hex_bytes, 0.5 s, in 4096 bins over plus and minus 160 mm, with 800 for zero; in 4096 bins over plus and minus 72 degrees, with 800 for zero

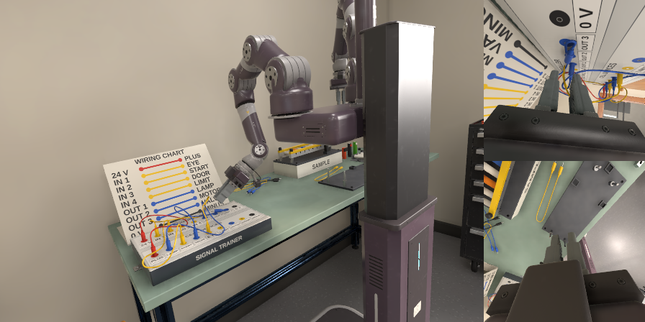R 481 62 1287, 0 100 1, 99 1 -17, 13. L -120 321 881, -74 63 -24, 31 0 -95, 21. Base. Camera 1240, -3 22 98, 99 12 0

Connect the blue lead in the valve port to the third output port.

800800800800800800DCA8F983691C8187F6814C80800800800
